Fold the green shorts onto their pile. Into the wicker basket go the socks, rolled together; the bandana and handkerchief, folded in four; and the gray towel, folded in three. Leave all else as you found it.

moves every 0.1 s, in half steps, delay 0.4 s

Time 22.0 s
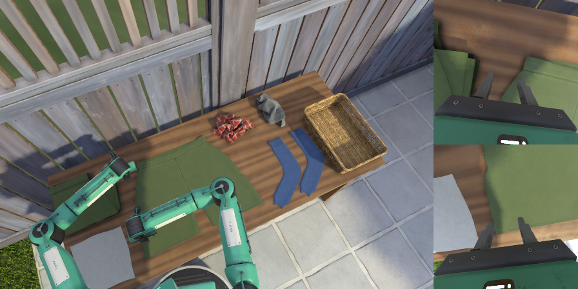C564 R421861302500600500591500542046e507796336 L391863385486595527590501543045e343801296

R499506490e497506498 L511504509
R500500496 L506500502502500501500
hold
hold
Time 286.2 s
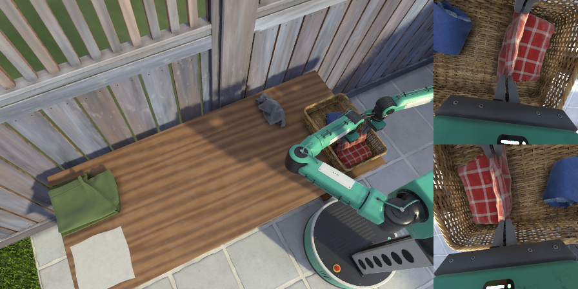C564 R695859444492599486456509589002e792792467 L667859430517598498544490411003e586791373

R497506505 L496506504
R497506505 L497506505
R497506505 L497506505498500499500
R496506504 L497506505
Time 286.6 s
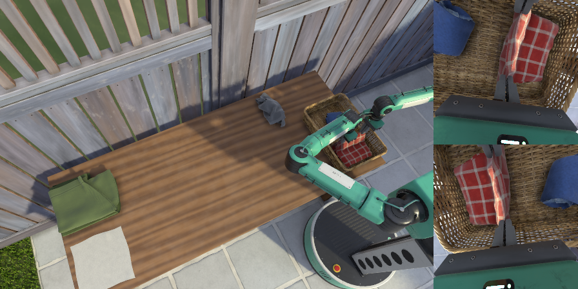C564 R695860445492598484456510589002e791793467 L666860431517598498544490411003e586792373

R496506504 L497506505
R497506505498500499500 L497506505
R497506505 L496506504
R497506505 L496506504
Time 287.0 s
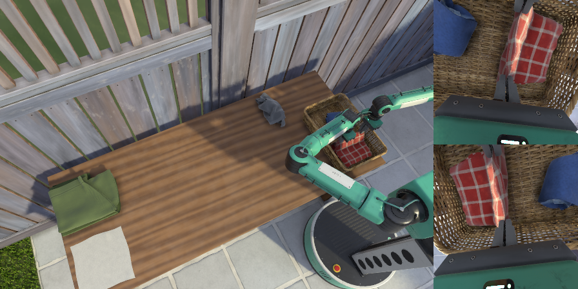C564 R694862447492598485456510589002e790794467 L666862433518598497544489411003e587793373

R497506505 L497506505
R497506505 L497506505e505498507
R497506505 L497508505498500499500
R497506505 L496506507
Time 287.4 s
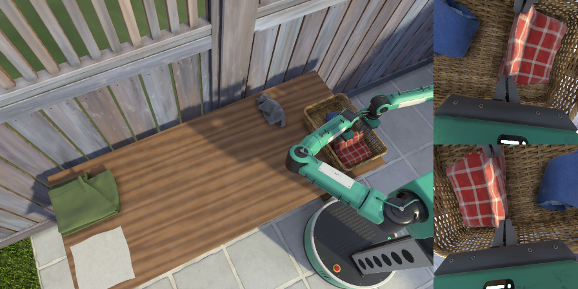C564 R693864448492598484456511589002e789795467 L665864434518598497544489411003e587794374

R496506507498500499500 L497506505
R497506505 L497506505
R497506505 L496506504
R497508505 L497506505
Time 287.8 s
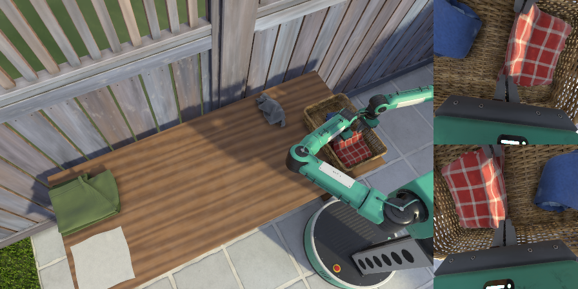C564 R692865450492598484456511589002e789796467 L664866436518598496544488411003e588794375

R496506504 L497506505
R496506504 L497506505498500499500
R497506505e488498501 L497506505
R497508505 L497506505
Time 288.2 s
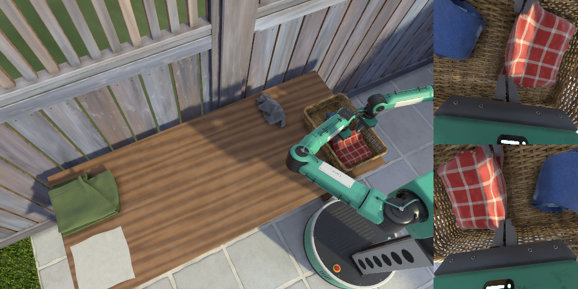C564 R691867452493598483456512589002e788797467 L663867437518598496544488411003e588795375

R496506507500500500500 L497506505
R497506505 L496506504
R497506505498500499500 L495506506
R497506505 L496506507
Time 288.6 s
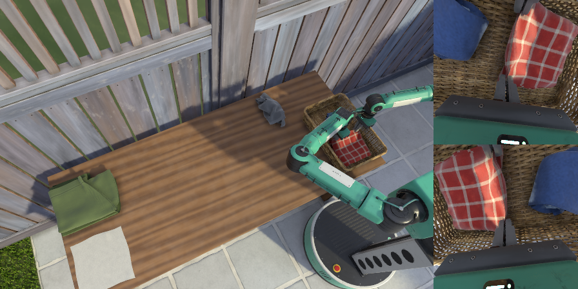C564 R691869453493598483456512589002e787796467 L663869439519598495544487411003e589796376

R497506505 L497506505
R497506505 L497506505498500499500
R497506505 L496508504
R497506505 L496506504
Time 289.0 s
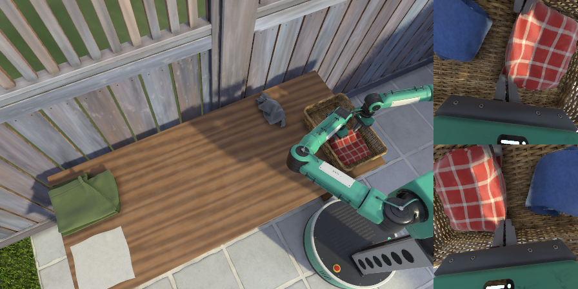C564 R690871455493598482456514589002e786798467 L662871441519598495544487411003e590797376

R496504503 L499504502
hold
hold
hold
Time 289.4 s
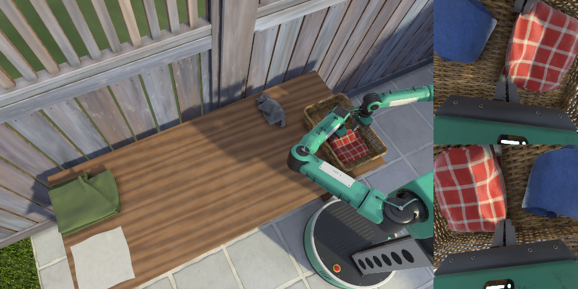C564 R689872456493598482456514589002e785798467 L661872442519598494544486411003e590798376

hold
R500500500 L500500500
R499504502498500499510 L497504501500500500508
R498506504498498499509 L496506503
R496504507500498500521 L496504507500498500514
R496500507 L496500509
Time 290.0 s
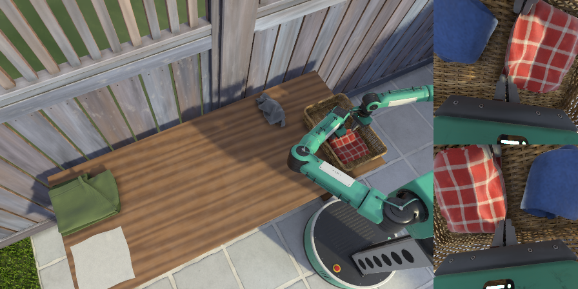C564 R689873456493598482456514589002e784799467 L661873442519598494544486411003e591798377

R496496507500500500513 L496496507500500500507
R496488507 L496486507
R496476507502500501500 L497476505502500501500
R497464505505500503500 L498466504504500502500
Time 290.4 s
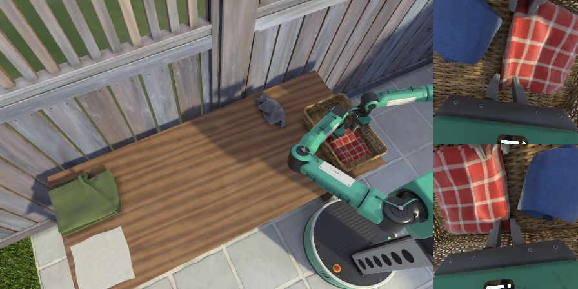C564 R688874458494598481455514588025e783799467 L660874444519598494545486412025e591799377

R499456502505500503500 L499458502505500503500
R500454500506500501500 L497452501505500503500e496470503
R502452501506500501504 L494450499504500504503
R514448503505500503500e519468503 L486448488504500504500
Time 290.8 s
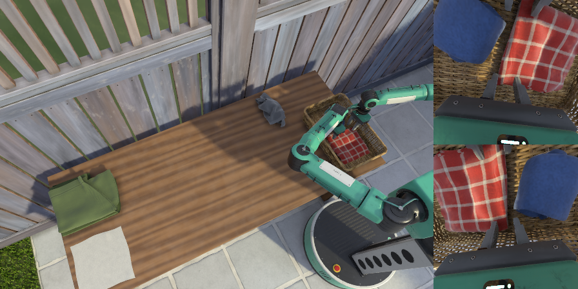C564 R687870460493598482455513588032e783797467 L659870445519598495545487411032e591797377

R528446503504500502505 L478446478504500502505
R538442504504500502500 L467442468506500501500
R544440502505500503500 L461442461505500503500
R547440501505500503500 L461440458505500503500
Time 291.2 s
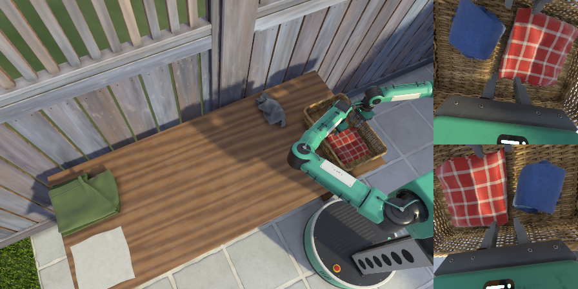C564 R688861460492599486455509589036e784794467 L658861446516599498545491411035e590792377

R546440503505500503505 L462440459504500502504
R546442503504500502500 L460440460504500502500e470468452
R545444504504500502500e525482495 L461444461504500502500e475466452
R538454501504500502500e537476489 L469452469504500502500
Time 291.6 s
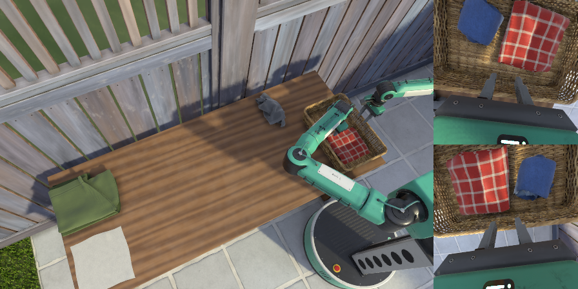C564 R697847461490599490455504589038e796785467 L650847438515599503545496411038e581784366

R527466500 L477466475501500503500
R515478501502500501500 L488480487501500503500
hold
L500500500
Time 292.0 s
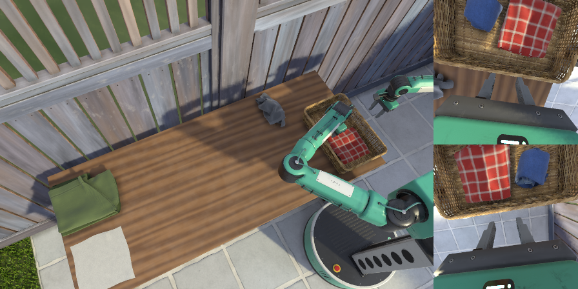C564 R705837462489599493455502589043e804781465 L643837431513599506545499411042e576779358

hold
R500500496
R496504494 L507504499
R492512494 L512512504
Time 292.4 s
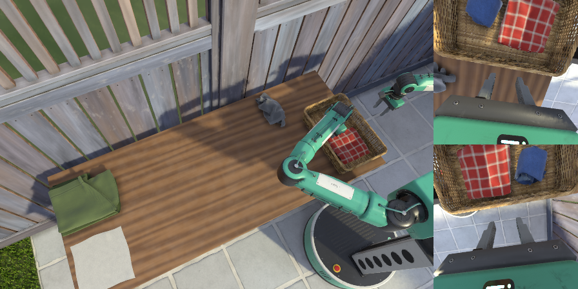C564 R708834463488599494455500589043e808779464 L641834429512599506545500411042e574777354

R483522494 L520522510
R476532490 L526530515
R469538487 L533538519
R468540484500500500497 L535542520500500500497
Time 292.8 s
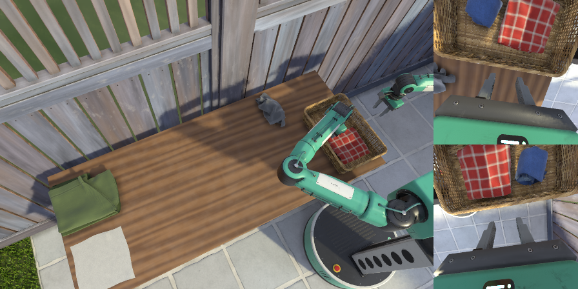C564 R707835462488599494455500589043e807779464 L642835429512599506545500411042e575777355

R468544484 L537544521501500498497
R467542486502500501497 L537542521
R467542486 L537542521
R468542484 L538542519
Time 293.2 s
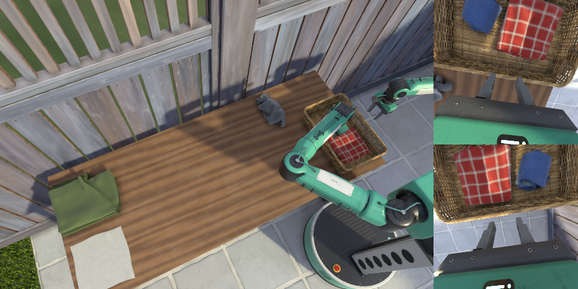C564 R702842460488599493455501589043e803782465 L647842433512599506545500411042e577780360

R470540485 L534540517
R472534488e465518503 L530534515
R480524490e477510502 L523524512502502501500
R487516491499500502500e484506501 L514516507
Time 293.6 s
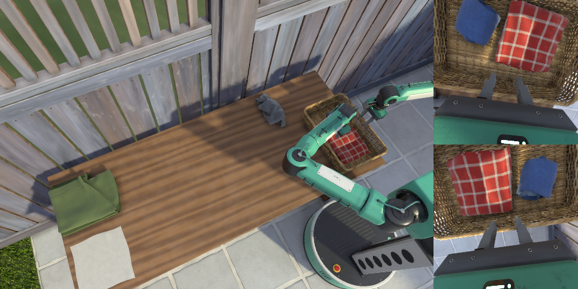C564 R693853457488599494455500589039e793788467 L656853438513599506545499411039e583787369

Re491506500 L508508502
R499500497
hold
hold
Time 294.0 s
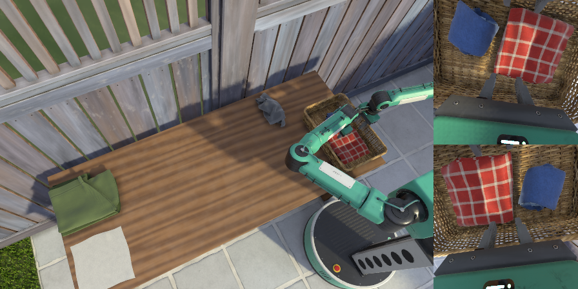C564 R689859455488599494455500589039e788791467 L661859441513599506544500410039e587790374

R501504498 L499504497
R501510498 L501510498
R501520498 L500520500
R501528498 L499528502
R501536498 L497536501
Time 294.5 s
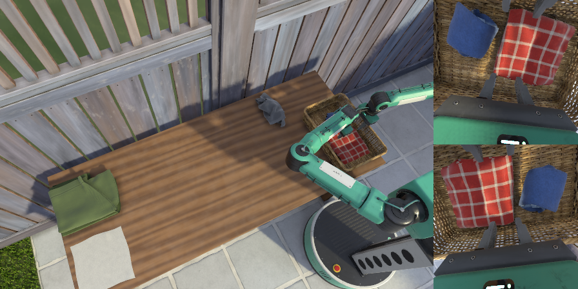C564 R689859455487599494455500589039e788791467 L661859441513599506544500410039e587790374

R501538498 L500540500500498500500
R502538496 L500538500e508516506
R502534496 L500532500
R501524498 L500524500
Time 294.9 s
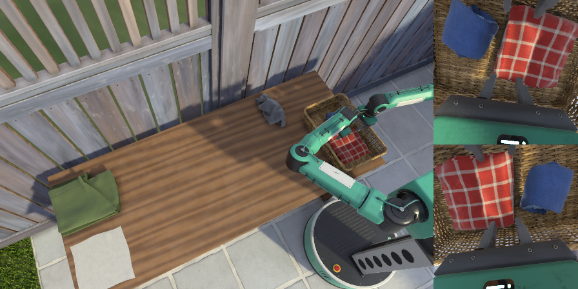C564 R689864455488599493455500589039e788793467 L661864442513599506544500410039e588793374

R499514497 L501514498
L501506498
R501500498
R501498498
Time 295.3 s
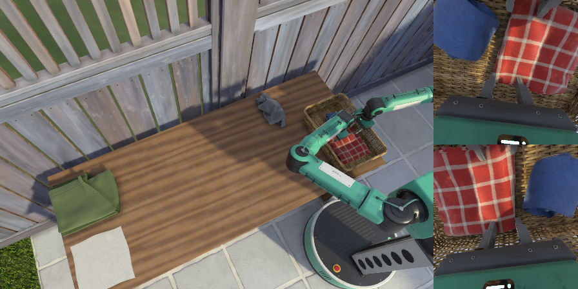C564 R689873455488599493455500589039e787798466 L660873442513599506545500411039e589797375

hold
hold
R501500498 L501500498
R499502497 L501502498
R499504497 L501504498
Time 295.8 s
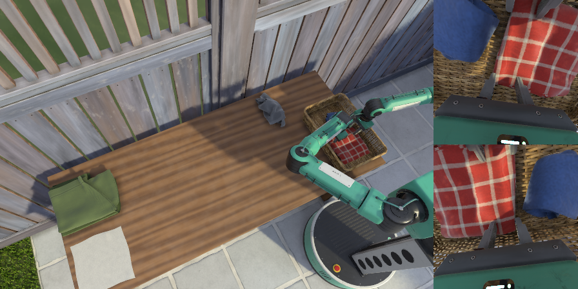C564 R689874455487599494455500589039e787799466 L660874442513599506545500411039e589797375

R499504497 L501504498
R501506498501500498497 L501504498
R501506498501500498509 L501504498
R501504498 L501504498
R501504498
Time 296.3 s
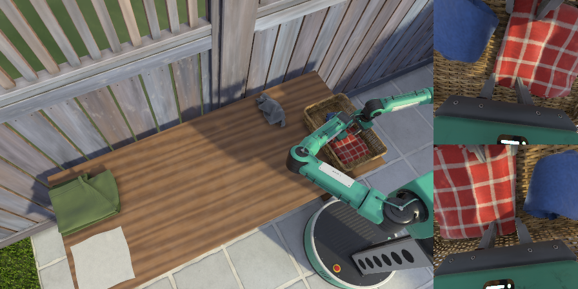C564 R689875455487599494455500589039e787799466 L661875442513599506545500411039e589798375

R499504497
R499504497
R501504498 L501500498
R501504498 L501502498
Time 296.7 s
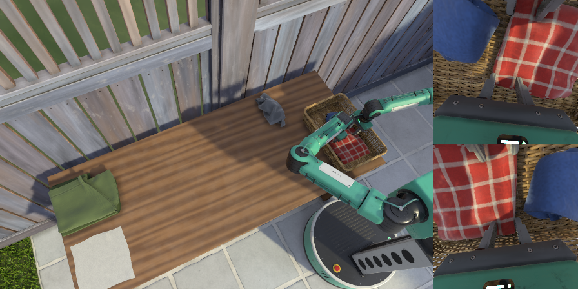C564 R689876455488599494455500589038e786800466 L661875443512599507545501411039e589798375

R501504498
R501504498500500500492 L501502498500500500491
R502506496 L502502496
R503504495502500501492 L503502495500500500493
